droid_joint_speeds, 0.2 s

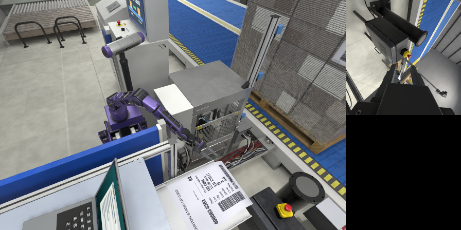R joints -25 51 11 77 -23 -7 -110, 693 451 994, 66 56 -50, -1 67 74, 36. Torso joints 120. Camera 1112 -32 2004, -62 29 -73, 43 90 0

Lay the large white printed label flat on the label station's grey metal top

[0.01, 0.02, 0.01, -0.03, -0.01, 0.02, 0.00, 0.55, 0.000]
